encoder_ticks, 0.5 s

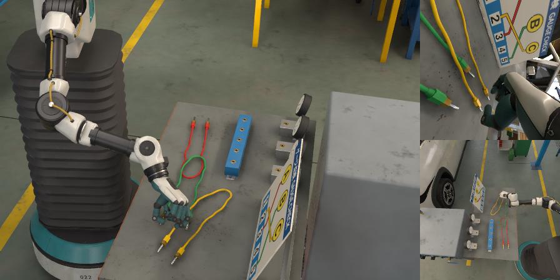R joints -3 57 76 9 -49 19, 381 -731 47, -20 -59 -78, 94 -34 2, 15, tips 17 25 106, 17 68 107, 6 44 74, -10 40 66, -21 39 59. Torso joints 352. Base. Camera 468 -1872 1214, 1 80 -60, 100 1 3
2017,2701,2912,2153,1492,2265,15,17,25,106,17,68,107,6,44,74,-10,40,66,-21,39,59,352,0,0,2048

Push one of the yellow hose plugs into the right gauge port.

2082,2647,2836,2097,1476,2242,16,17,25,106,17,69,107,6,43,74,-10,40,66,-22,39,59,352,0,0,2048
